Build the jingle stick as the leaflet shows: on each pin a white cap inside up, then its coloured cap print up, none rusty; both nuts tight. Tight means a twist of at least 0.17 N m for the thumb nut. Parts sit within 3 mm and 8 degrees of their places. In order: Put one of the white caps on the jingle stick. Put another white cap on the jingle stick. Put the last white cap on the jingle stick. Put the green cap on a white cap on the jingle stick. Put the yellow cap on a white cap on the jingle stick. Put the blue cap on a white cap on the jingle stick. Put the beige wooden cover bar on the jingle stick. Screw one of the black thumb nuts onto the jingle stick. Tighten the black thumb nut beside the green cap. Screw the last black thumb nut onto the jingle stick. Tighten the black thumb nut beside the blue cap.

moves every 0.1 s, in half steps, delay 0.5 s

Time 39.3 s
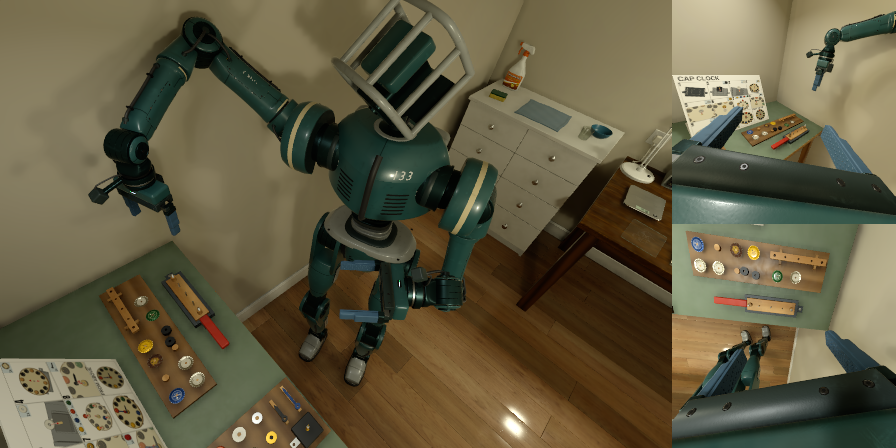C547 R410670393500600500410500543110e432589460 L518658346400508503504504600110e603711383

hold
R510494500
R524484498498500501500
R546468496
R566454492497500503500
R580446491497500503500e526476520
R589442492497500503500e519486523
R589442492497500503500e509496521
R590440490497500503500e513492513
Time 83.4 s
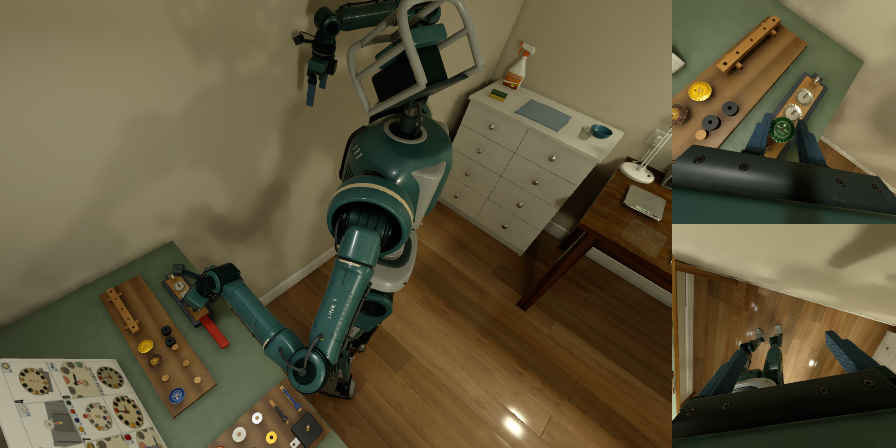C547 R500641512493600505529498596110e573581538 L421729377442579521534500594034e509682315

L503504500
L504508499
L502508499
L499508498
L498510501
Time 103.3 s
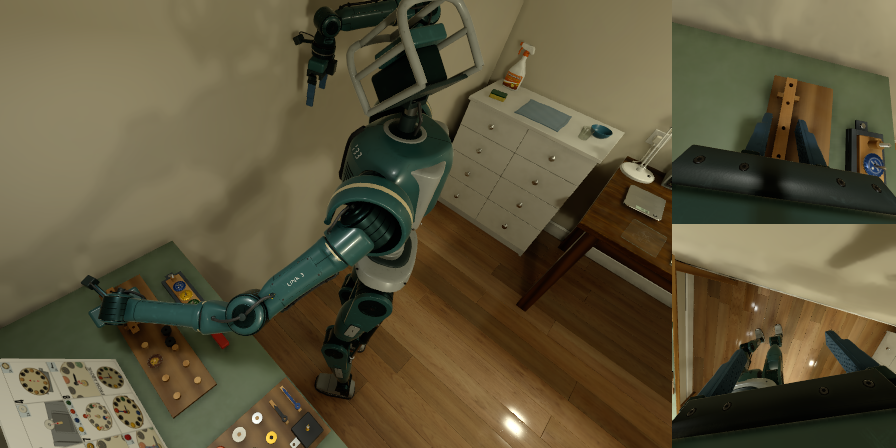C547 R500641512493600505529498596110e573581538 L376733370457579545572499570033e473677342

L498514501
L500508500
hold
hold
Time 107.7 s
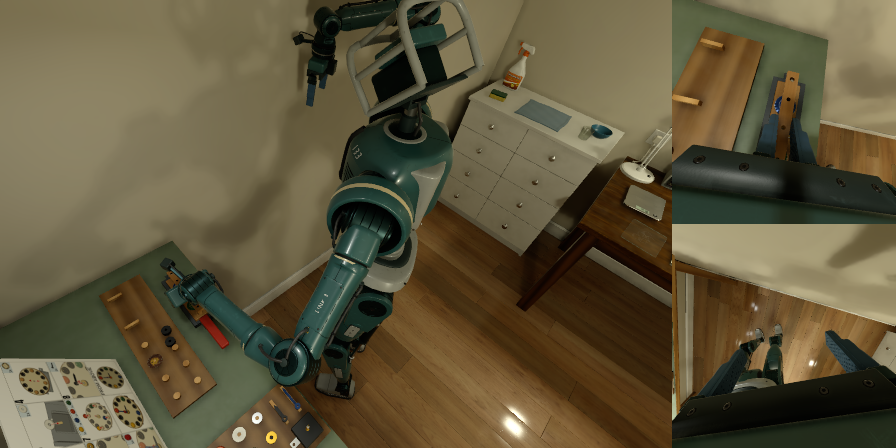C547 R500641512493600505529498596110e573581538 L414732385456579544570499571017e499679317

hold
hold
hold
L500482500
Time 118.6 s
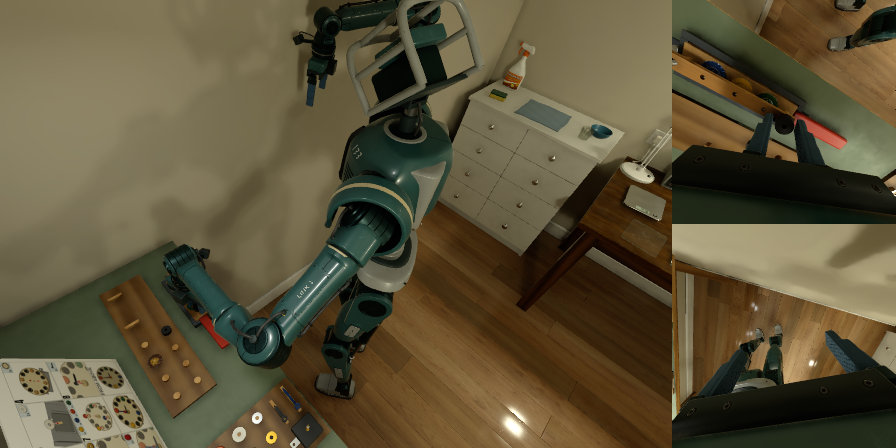C547 R500641512493600505529498596110e573581538 L428731371500600500597500474031e484669321

L498500501501388502500
L499500498500386500500
L500500500500386500500
L500500500500386500500
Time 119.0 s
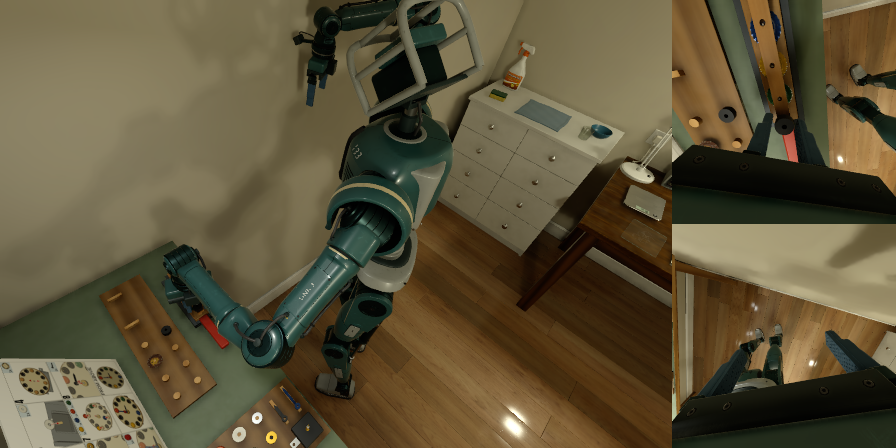C547 R500641512493600505529498596110e573581538 L428731371500600500584500554031e486672322

L499500498500384500500e510526512
L500500500500386500500
L500500500500386500500
L498498501500386500500
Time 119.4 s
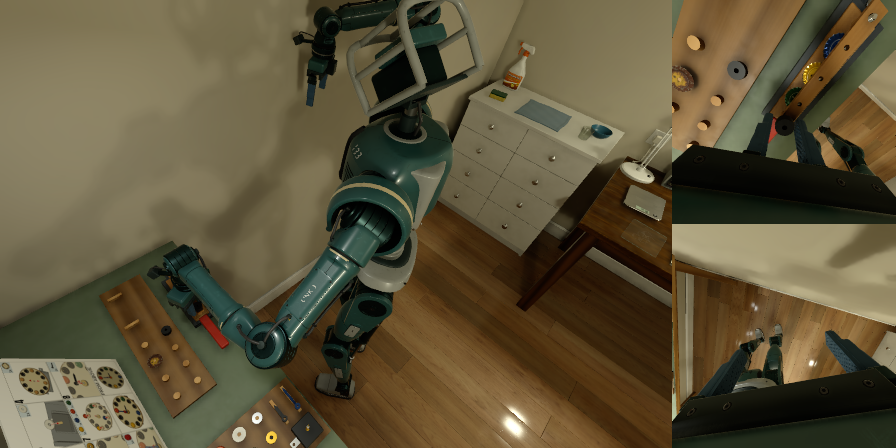C547 R500641512493600505529498596110e573581538 L428731371500600501517499598031e487676324

L500500500500386500500
L499500498500386500500e512532524
L499500498500384500500e510522518
L500500500500386500500e505512512
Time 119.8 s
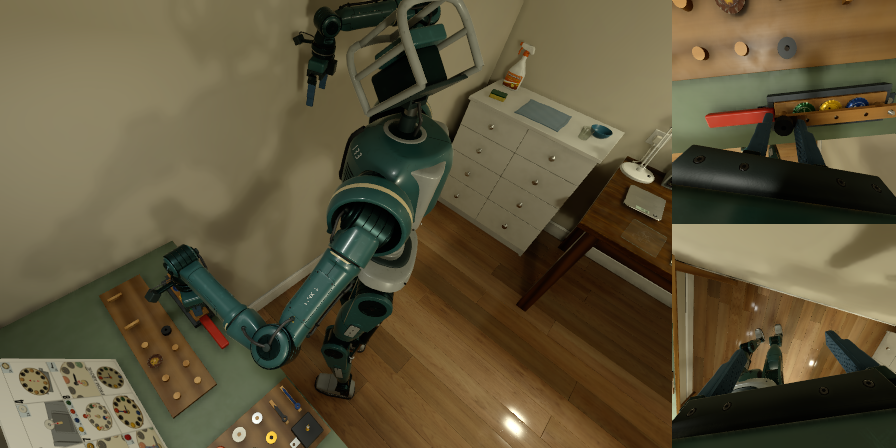C547 R500641512493600505529498596110e573581538 L428731371500600500439500579031e489681326

L500500500500386500500
L500500500500394500500
L500500500500434500500
L500500500500476500500
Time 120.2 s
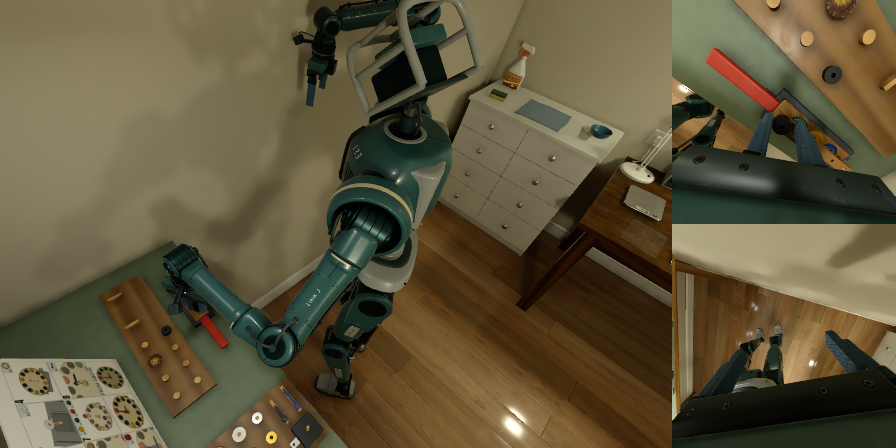C547 R500641512493600505529498596110e573581538 L428731371500600500400500507031e491686330

hold
L500500500500500500500
hold
L500500500500500500485
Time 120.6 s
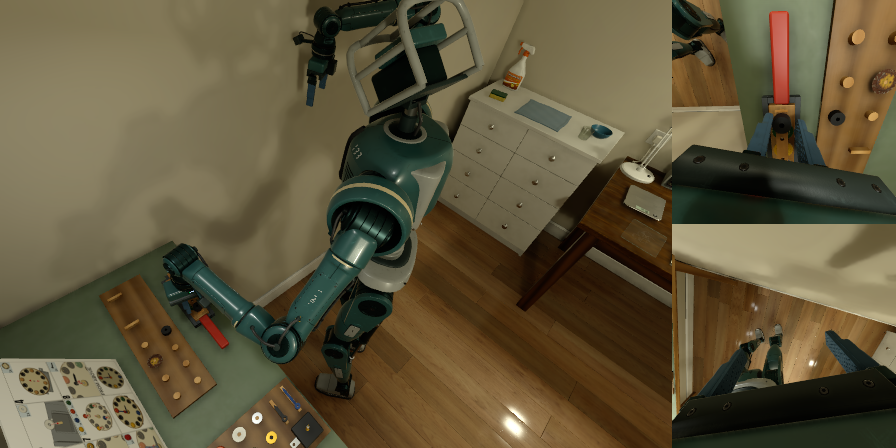C547 R500641512493600505529498596110e573581538 L428731371500600500419500441031e492690334

L503500500
L503502500500508500500
L502502499498544501500
L500502500498584501500
L500500500500606500500
L499500498499612498500
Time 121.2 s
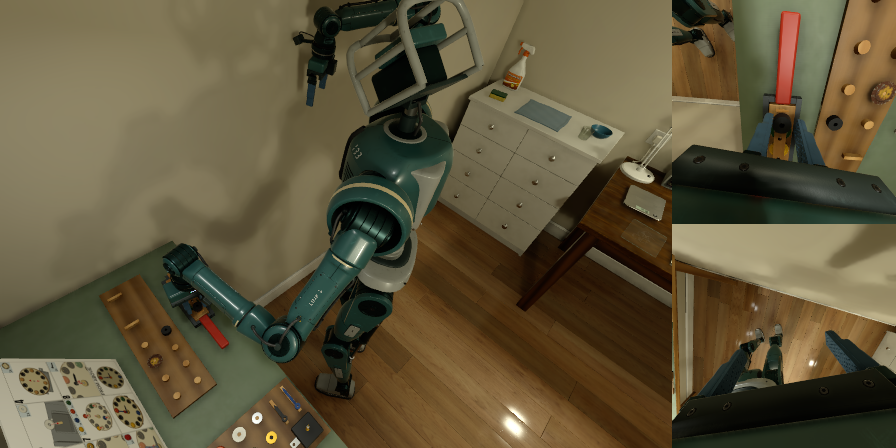C547 R500641512493600505529498596110e573581538 L428731371500600500420500440025e493690334

L499500498497612500500
L499500498498610501500
L499502498500608500500
L499502498500610500500e493482488
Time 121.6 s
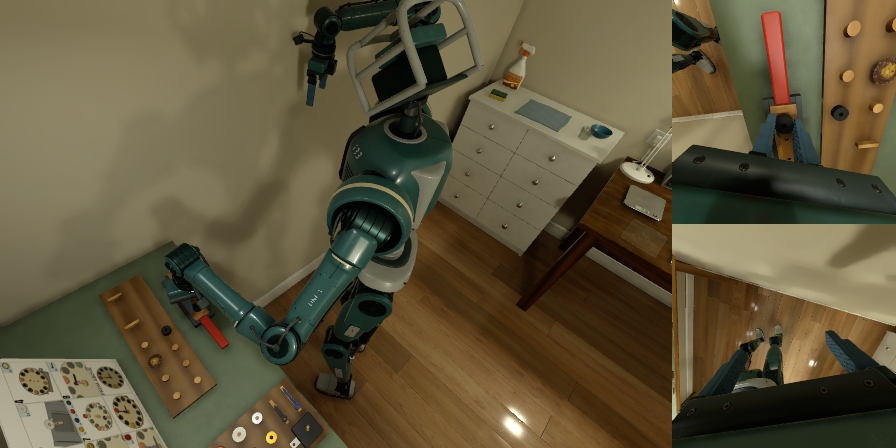C547 R500641512493600505529498596110e573581538 L429731371500600500403499476023e491686330

L497502500498610501500
L497502500498610501500
L497502500500612500500
L497502500500610500500
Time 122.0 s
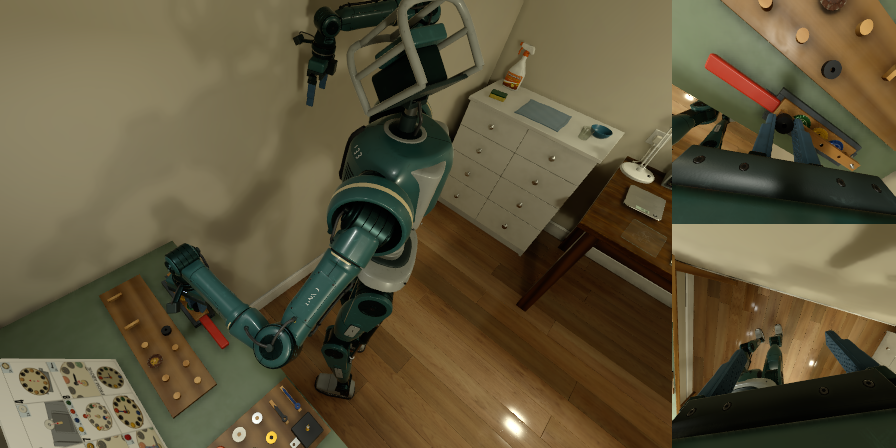C547 R500641512493600505529498596110e573581538 L429731371500600500416500553023e489680325

L498502501498610501500
L498502501498608501500
L497502503500608500500
L497502503500610500500
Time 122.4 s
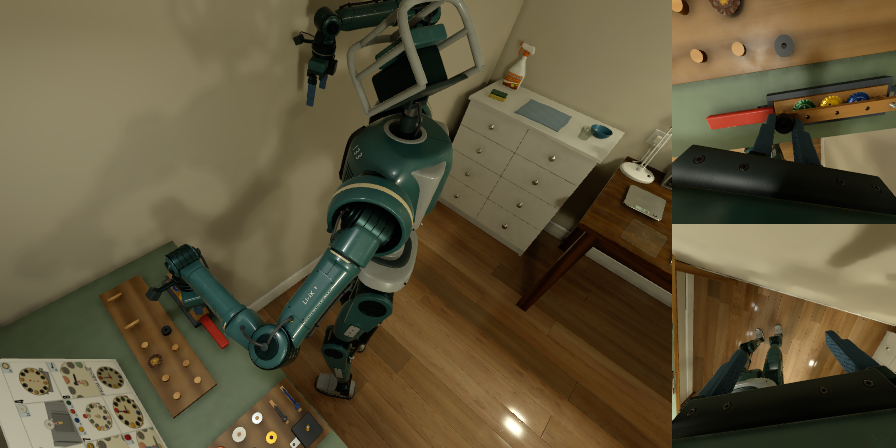C547 R500641512493600505529498596110e573581538 L429731371500600501480499598023e487676323

L497502503500612500500
L497502503500610500500
L497502503500610500500
L497502503500608500500
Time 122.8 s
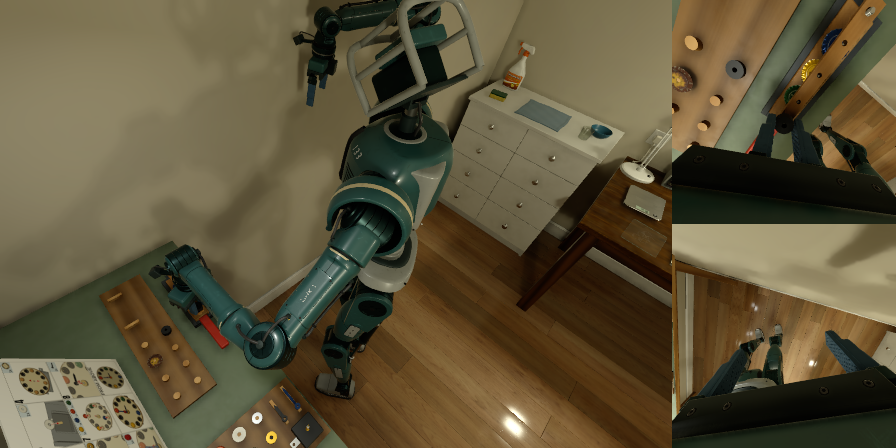C547 R500641512493600505529498596110e573581538 L429731371500600501548500588023e486672322

L498502501501610502500
L500502503501610502500
L500502503500610500500
L498502501500610500500
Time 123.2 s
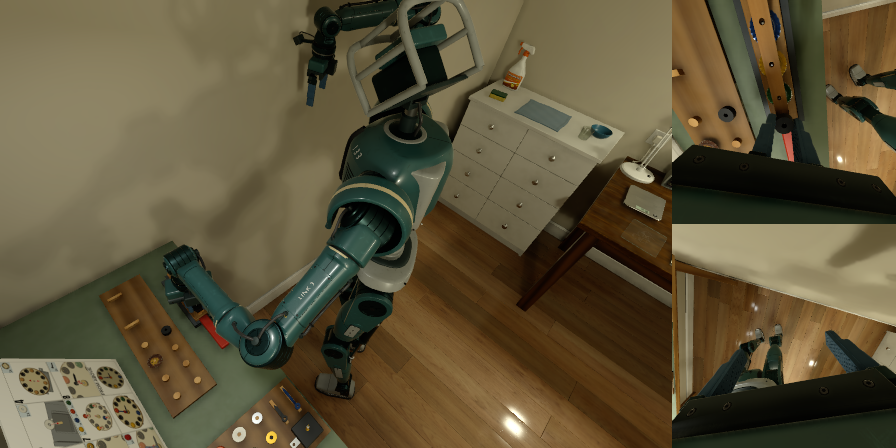C547 R500641512493600505529498596110e573581538 L428731371501600500599499517023e484669321

L498502501500610500500
L498502501500610500500
L498502501500610500500
L498502501500604500500
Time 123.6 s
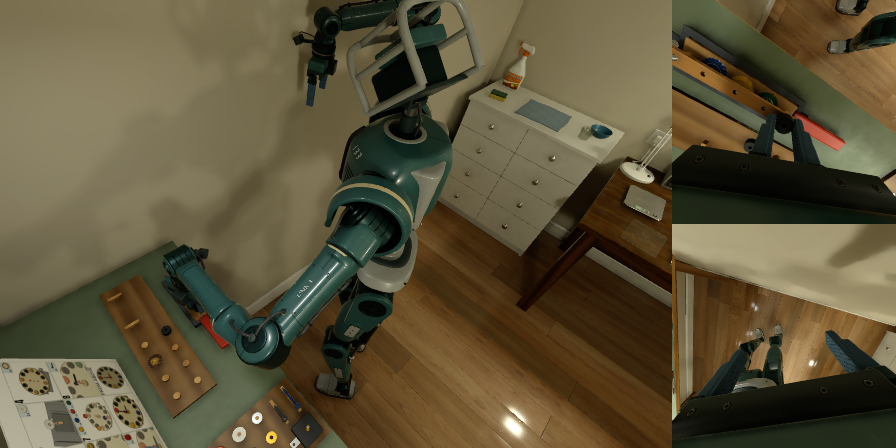C547 R500641512493600505529498596110e573581538 L428731371501600500581500441023e483666320

L500502500501576502500
L500502500501542502510
L500502500500518500508
hold
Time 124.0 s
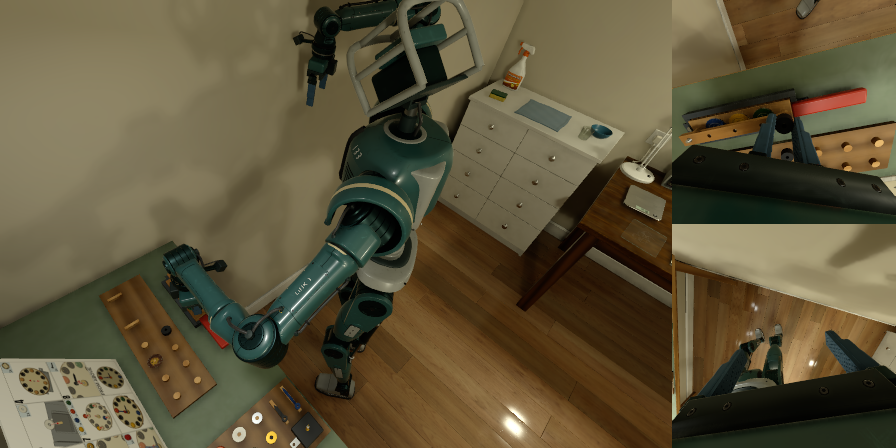C547 R500641512493600505529498596110e573581538 L428731371501600500514499401023e482664320

hold
hold
hold
L500500500500492500500
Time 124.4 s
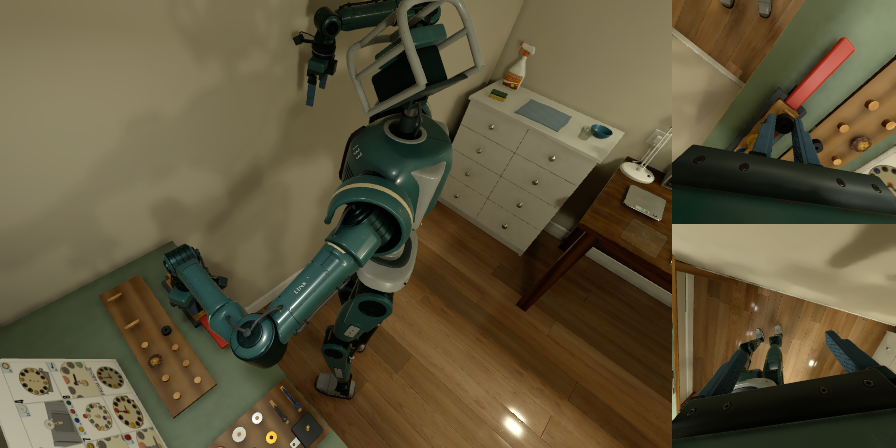C547 R500641512493600505529498596110e573581538 L428731371500600500467500406023e482663320

L500500500500454500500
L500500500500412500500
L500500500500390500500
L500500500500386500500
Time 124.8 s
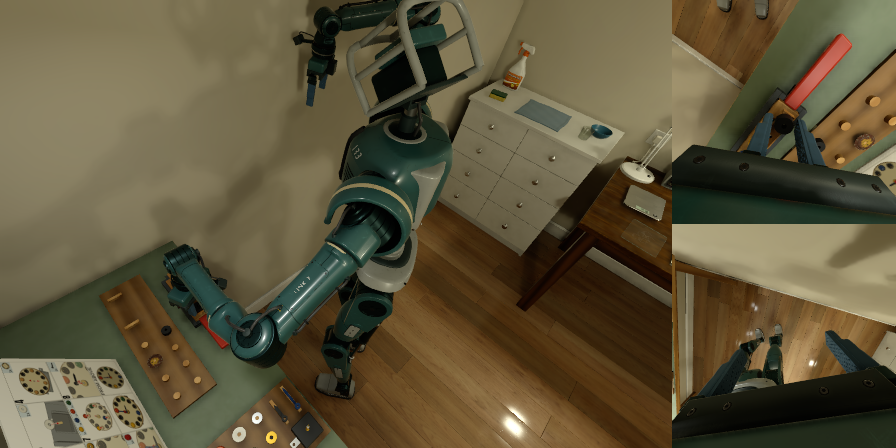C547 R500641512493600505529498596110e573581538 L428731371500600499466500406031e482663320

L500500500500388500500e508518504
L500500500500384500500
L500500500500386500500
L500500500500384500500
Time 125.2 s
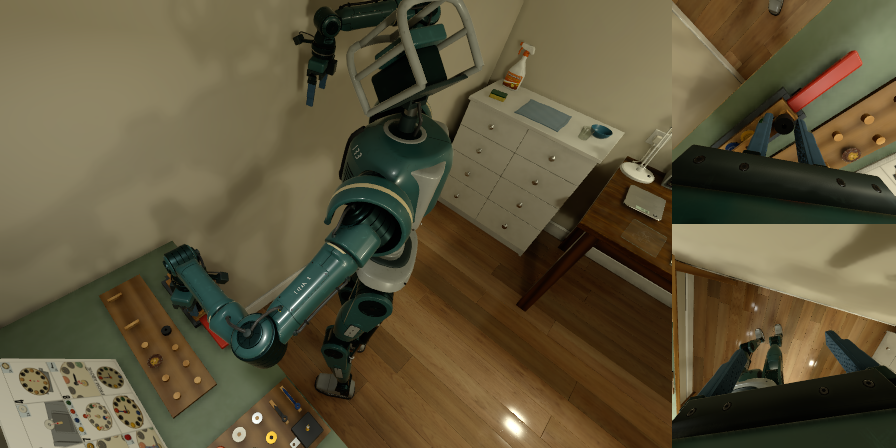C547 R500641512493600505529498596110e573581538 L428731371500600500498500400031e482664320

L500500500500386500500
L500500500500386500500
L501500502500386500500
L501500502500388500500
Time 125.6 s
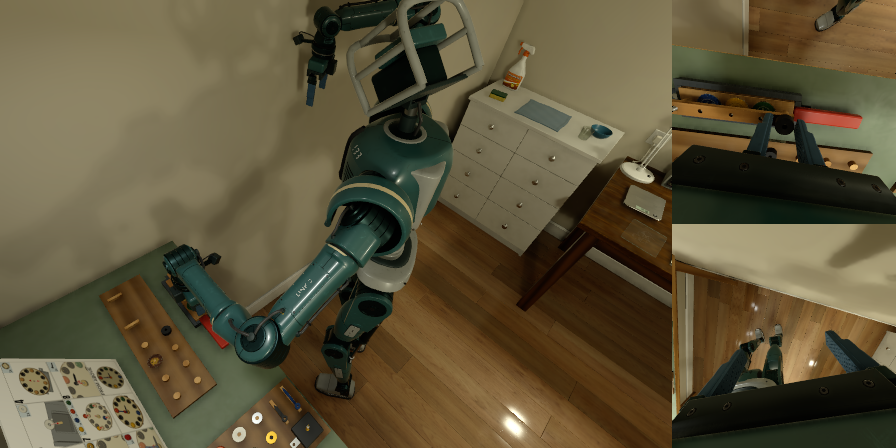C547 R500641512493600505529498596110e573581538 L428731371501600500579500439031e484667321

L500500500500386500500
L500500500500386500500
L500500500500386500500
L500500500500386500500
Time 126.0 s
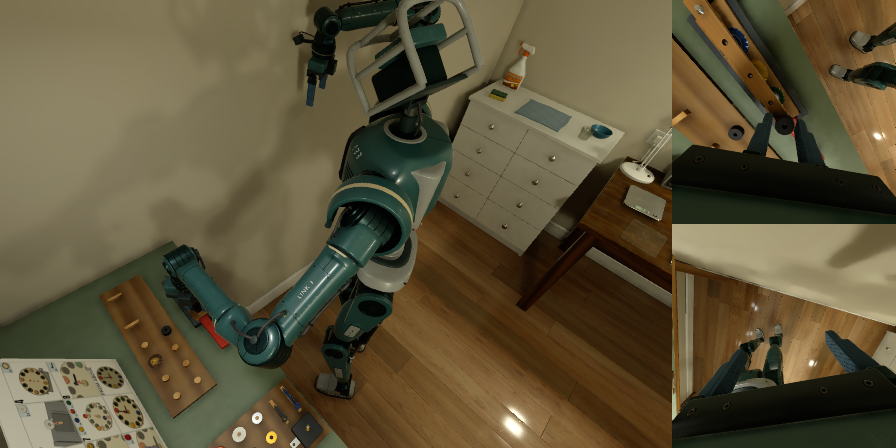C547 R500641512493600505529498596110e573581538 L428731371501600501598499518031e485670321

L500500500500386500500
L500500500500386500500
L500500500500388500500e510526512
L500500500500388500500
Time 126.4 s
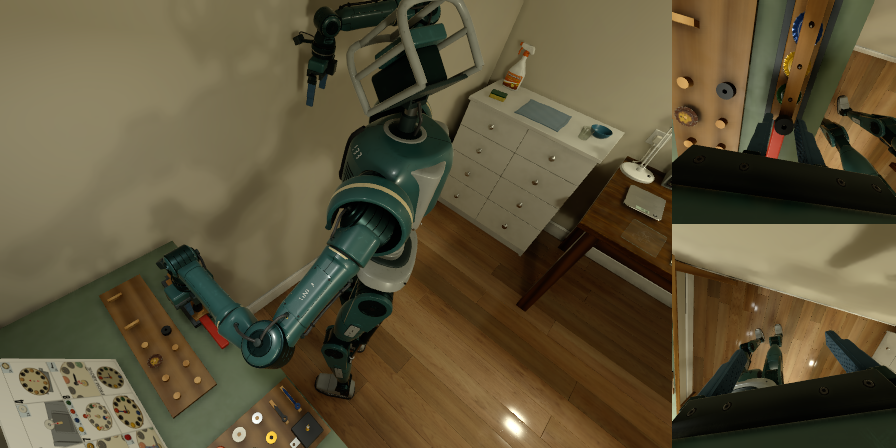C547 R500641512493600505529498596110e573581538 L428731371500600501561499579031e486672322

L500500500500386500500
L500500500500384500500
L500500500500384500500
L502500499500388500500
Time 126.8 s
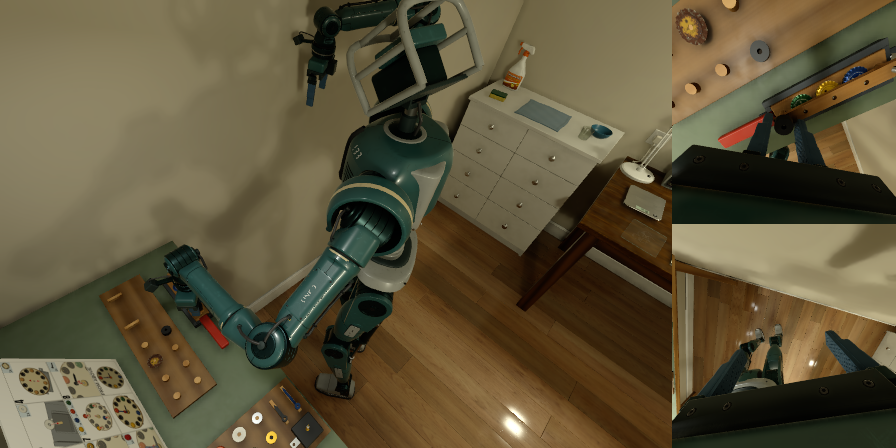C547 R500641512493600505529498596110e573581538 L429731371500600501473499596031e488677324

L500498500500386500500
L499500498500386500500
L499500498500386500500e511534530
L502500499500394500500
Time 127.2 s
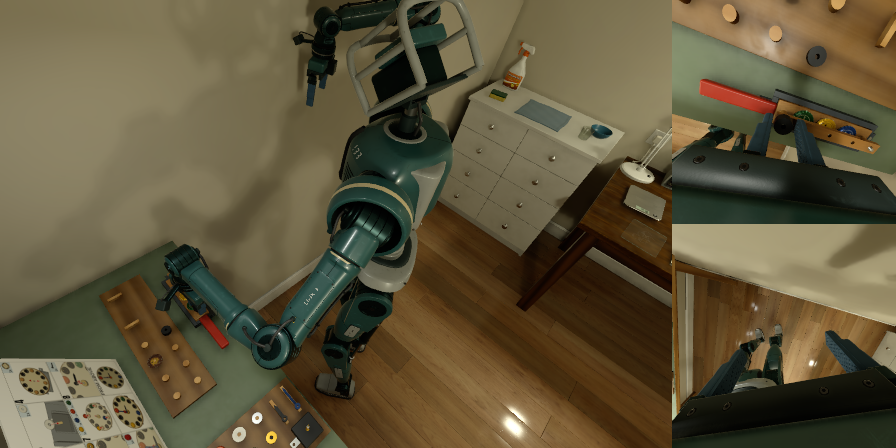C547 R500641512493600505529498596110e573581538 L429731371500600500411499545031e490682327

L500500500500432500500
L500500500
hold
hold
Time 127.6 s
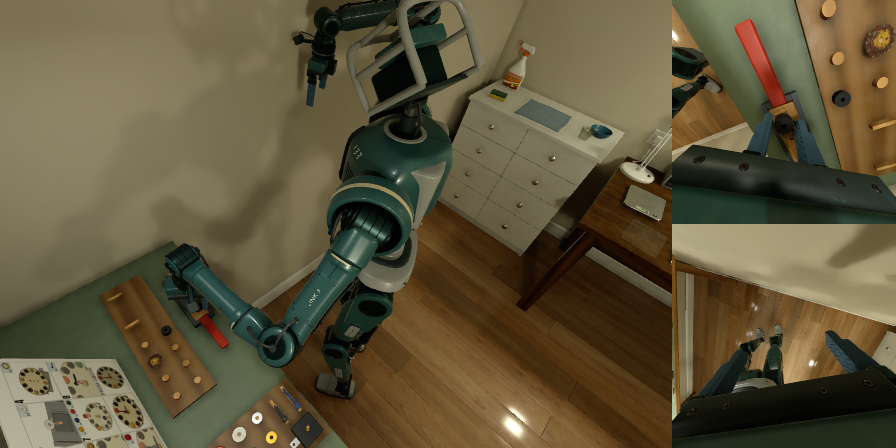C547 R500641512493600505529498596110e573581538 L429731371500600500407500464031e492688332

L500500500500500500485
hold
hold
hold
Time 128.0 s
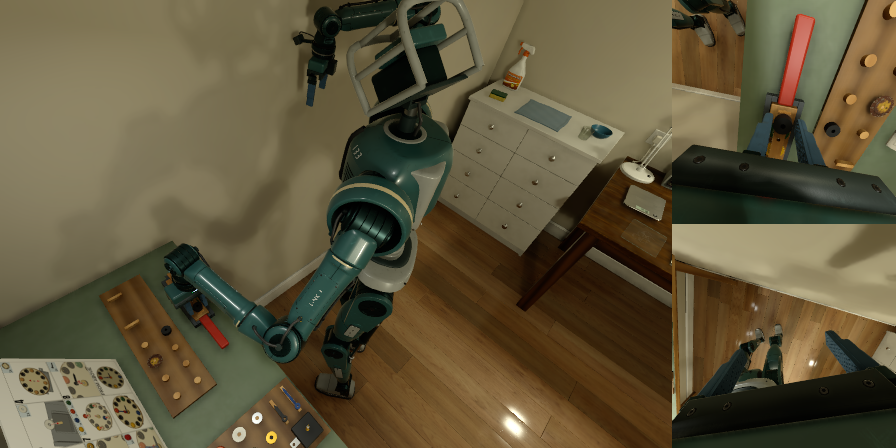C547 R500641512493600505529498596110e573581538 L429731371500600499429500430031e493691334

L500500500500526500500
L500500500500568500500
L500500500500600500490
L500500500500612500500
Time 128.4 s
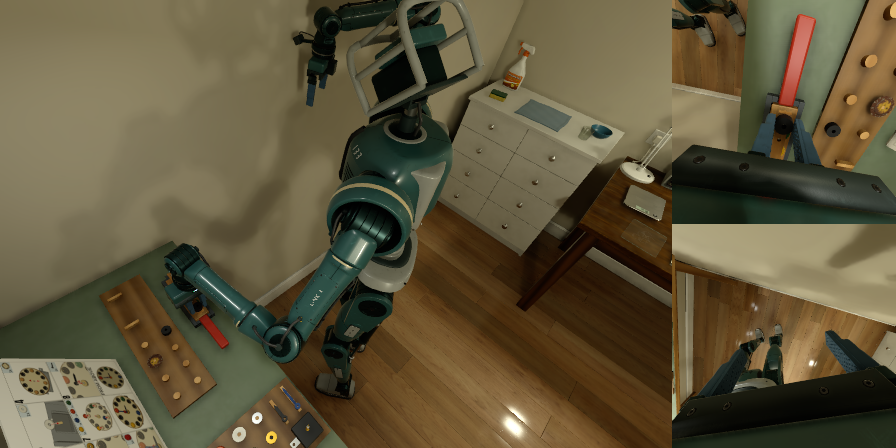C547 R500641512493600505529498596110e573581538 L429731371500600499429500430024e493691334

L500502500500614500500
L500502500499614498500
L500502500497612500500
L500502500500612500500
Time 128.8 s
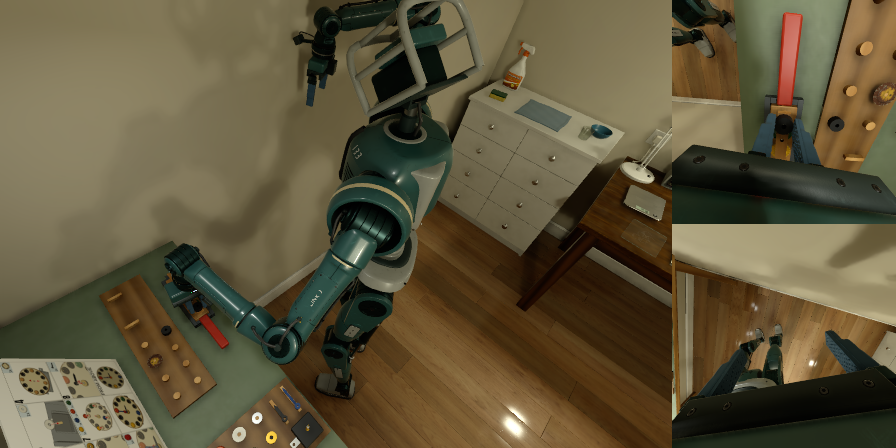C547 R500641512493600505529498596110e573581538 L429731371500600500411500455024e492687331

L500502500500612500500e494482489
L500502500500612500500
L500502500498614501500
L500502500498612501500
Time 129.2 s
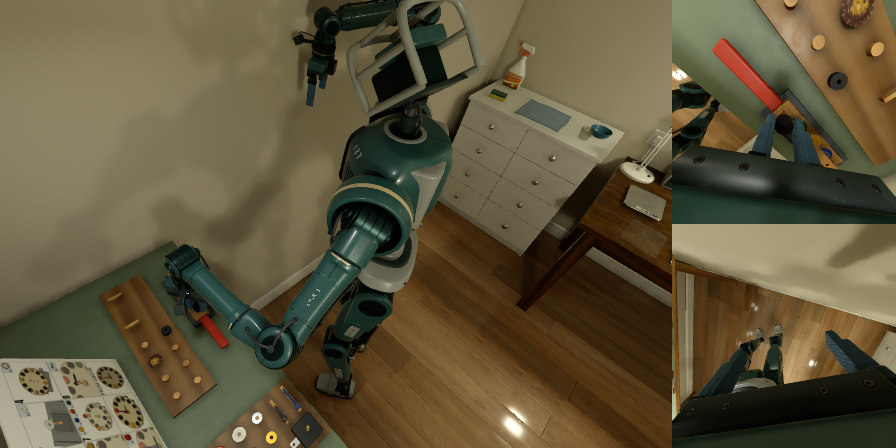C547 R500641512493600505529498596110e573581538 L429731371500600500406500535024e489681326

L500502500500614500500
L500502500499612498500
L500502500498614501500
L500502500500614500500
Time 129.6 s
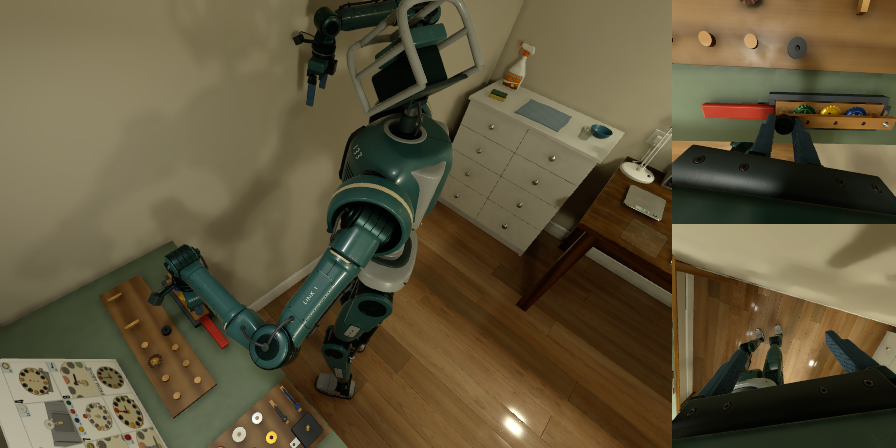C547 R500641512493600505529498596110e573581538 L429731371500600501462499592024e488676323

L500502500500612500500
L500502500500612500500
L500502500500612500500
L499504498498614501500
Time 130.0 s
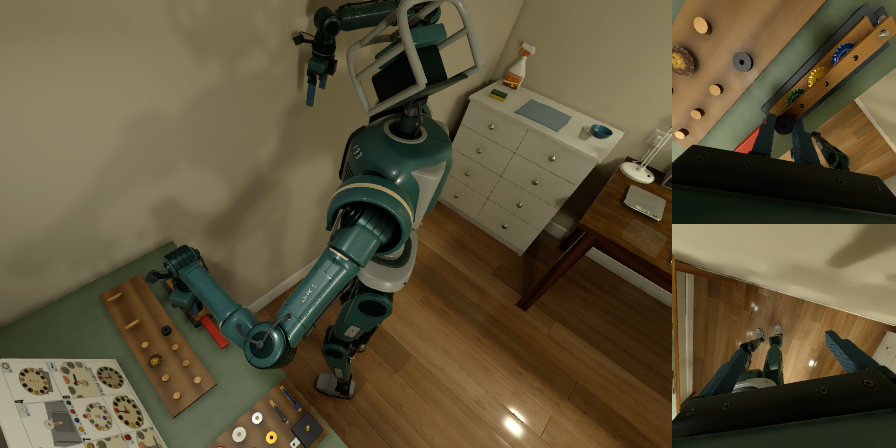C547 R500641512493600505529498596110e573581538 L428731371500600501542500591024e486672322

L499504498500612500500
L499504498500610500500
L499504498500610500500
L497504500500612500500
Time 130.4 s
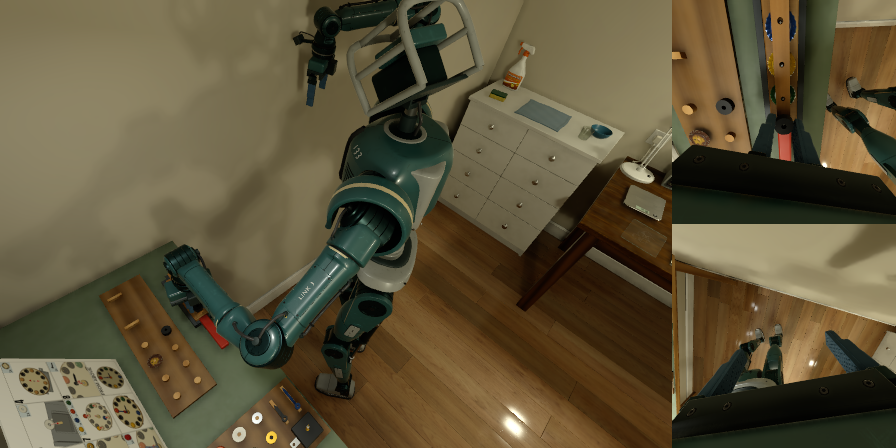C547 R500641512493600505529498596110e573581538 L428731371500600501591499541024e485670321

L497504500500614500500
L497504500500614500500
L497504500500614500500
L497504500500614500500
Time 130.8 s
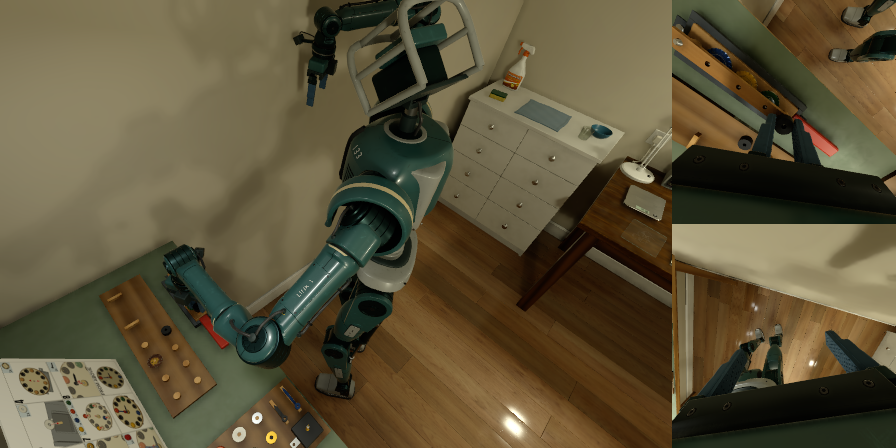C547 R500641512493600505529498596110e573581538 L428731371501600500588499452024e483666320

L497504500501592502500
L497504500501558502500
L497504500500528500510
L497504500500510500507
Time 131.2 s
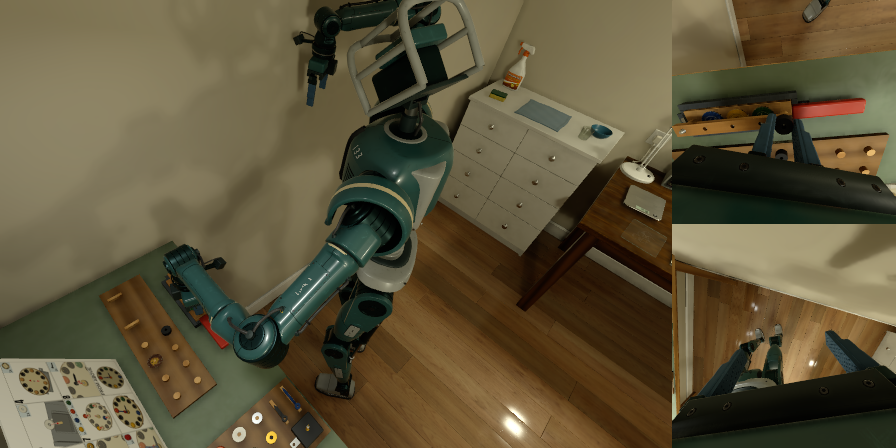C547 R500641512493600505529498596110e573581538 L428731371501600500524500403024e482664320

hold
hold
L500498500498474501500
L500498500498430501500
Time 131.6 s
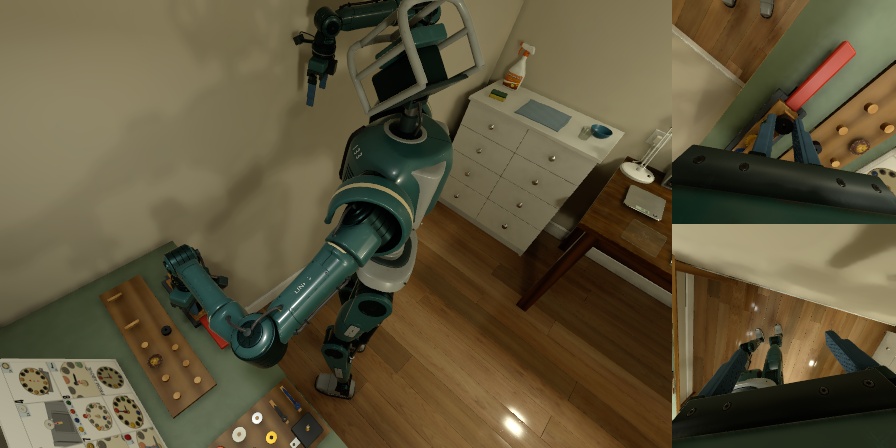C547 R500641512493600505529498596110e573581538 L428731371501600500468500405024e482663320

L501500502500398500500
L501500502500388500500
L498500501500386500500e507516502
L498500501501386502500
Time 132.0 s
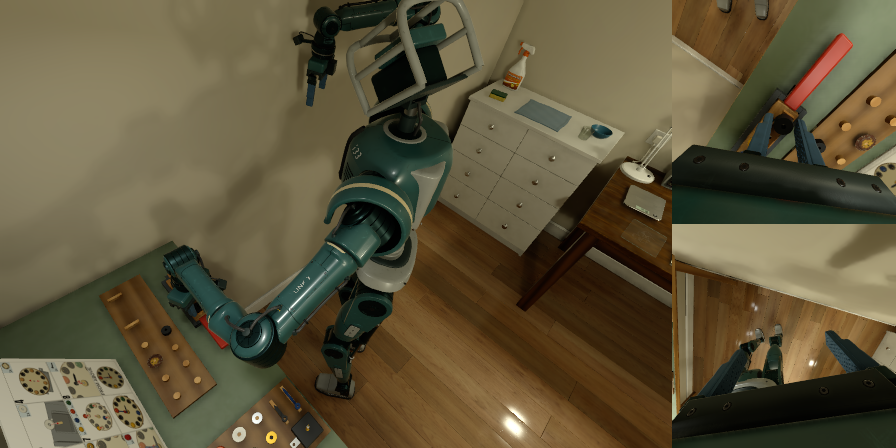C547 R500641512493600505529498596110e573581538 L428732371501600500467500405031e482663320

L500500500500386500500
L500500500500386500500
L500500500500386500500
L502500499500386500500
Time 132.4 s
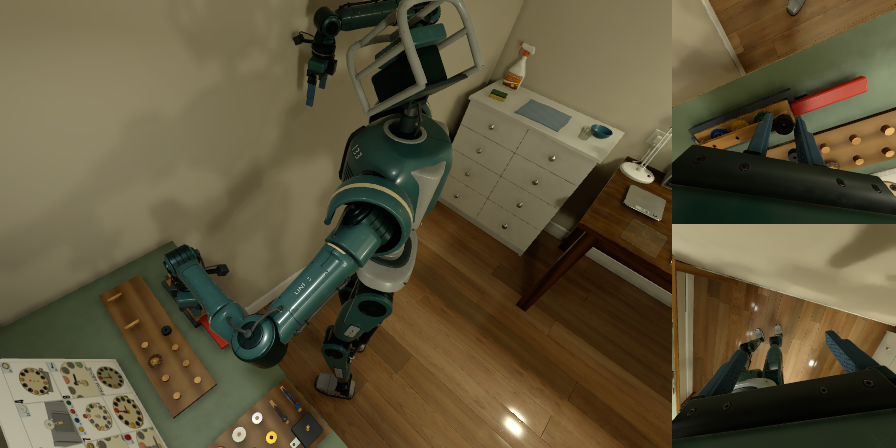C547 R500641512493600505529498596110e573581538 L428731371501600499538499408031e483665320

L500500500500386500500
L501500502500386500500
L500500500500386500500
L500500500500386500500
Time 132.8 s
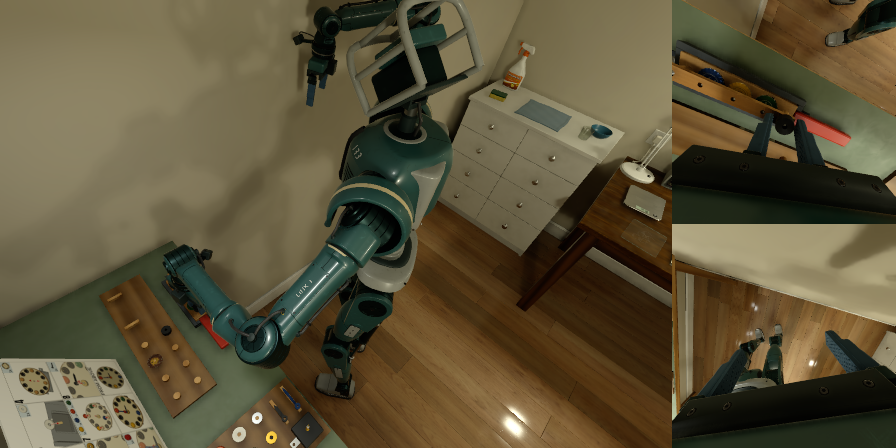C547 R500641512493600505529498596110e573581538 L428732371501600500590499456031e483667321

L500500500500386500500e511520507
L500500500500386500500
L500500500500386500500
L500500500498386501500
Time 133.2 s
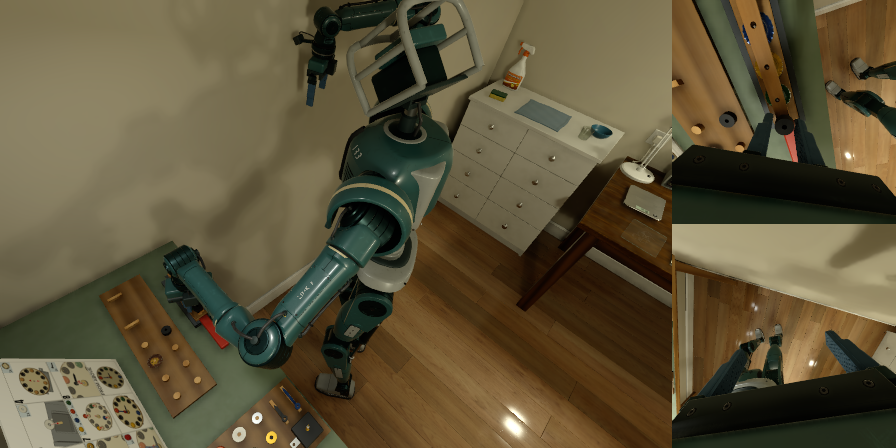C547 R500641512493600505529498596110e573581538 L428732371500600500588499547031e485670321

L501500502500386500500
L500500500500386500500
L499500498500384500500
L500500500500386500500
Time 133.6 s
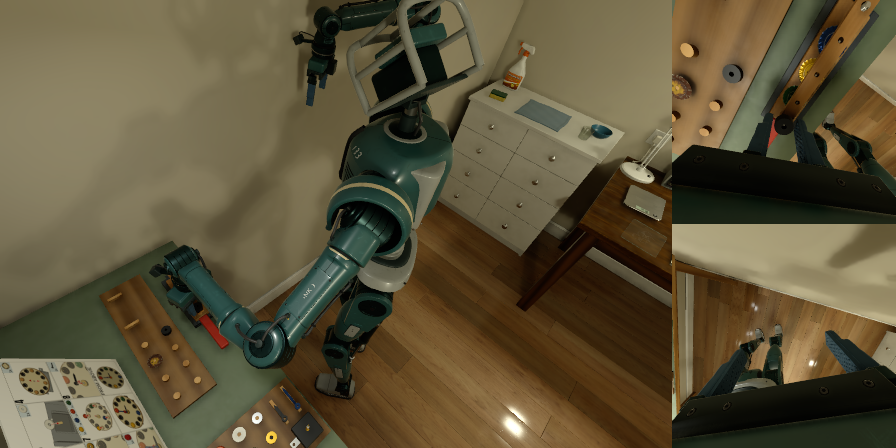C547 R500641512493600505529498596110e573581538 L429732371500600501525499597031e487674323

L500500500500386500500
L500498500500386500500e512530518
L502500499500384500500
L500500500500384500500
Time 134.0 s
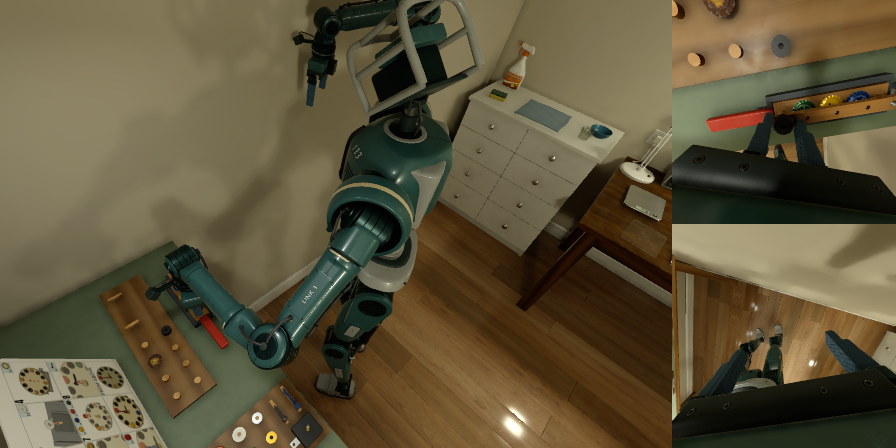C547 R500641512493600505529498596110e573581538 L429732371500600500445500584031e488678325

L500500500500386500500
L500500500500386500500
L500500500500410500500
L500500500500454500500
